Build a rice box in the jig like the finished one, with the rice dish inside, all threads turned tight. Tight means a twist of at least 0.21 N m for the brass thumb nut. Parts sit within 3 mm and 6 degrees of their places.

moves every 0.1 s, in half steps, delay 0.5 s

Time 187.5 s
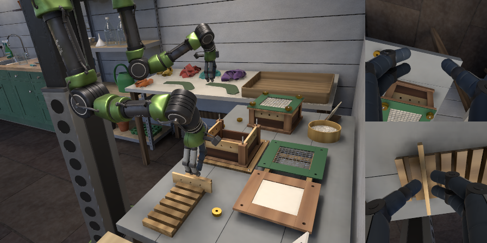C524 R499622426495600493448492415009t500487644i512513646m488513646e417564457 L529591585500600500539500592041t500530645i512471646m488471646e441566569

R498502499
hold
hold
Rt500504500i500495500m500496500
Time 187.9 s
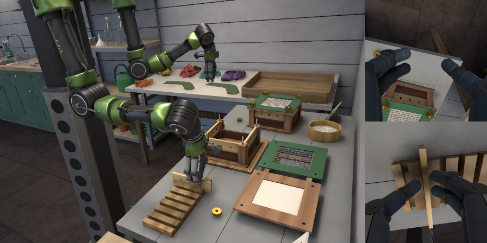C524 R499628426495600493448491415012t500485645i512514647m488513646e417564457 L529591585500600500539500592041t500530645i512471646m488471646e441566569

hold
Rt500504500m500496500
Rt500504500i500495500m500496500
Rt500499500i500500499m500495500
Rt500511495i500491496m500492497
Rt500522488i500483492m500484492
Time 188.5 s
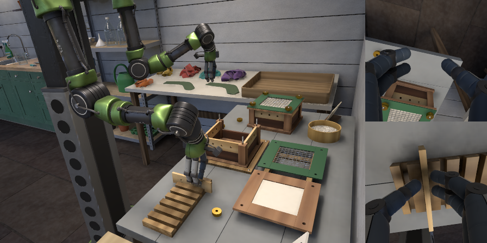C524 R499629426496600492448491415009t500486645i512512647m488513646e417564457 L529591585500600500539500592041t500530645i512471646m488471646e441566569

Rt500531480i500476487m500478487
R497486501t500529482i500477488
R497462501m500478488
R499430502i500476488
